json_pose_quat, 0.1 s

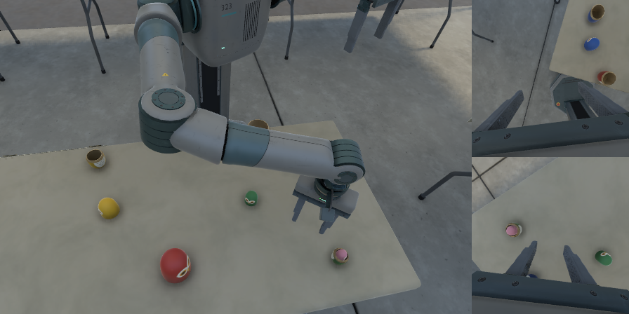R 705 -187 87, 1 -1 -100, -89 -46 -1, 62. L 431 228 326, 0 0 -100, 0 -100 0, 128. Base. Camera 841 -566 790, -47 39 -79, 59 81 5
{"right": {"position": [0.705, -0.187, 0.087], "rotation": [0.000, 0.853, -0.522, 0.005], "gripper": 0.062}, "left": {"position": [0.431, 0.228, 0.326], "rotation": [0.000, 1.000, 0.000, -0.001], "gripper": 0.128}, "base": [0.000, 0.000, 0.000]}

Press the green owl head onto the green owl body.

{"right": {"position": [0.632, -0.209, 0.083], "rotation": [0.002, 0.853, -0.522, -0.001]}}
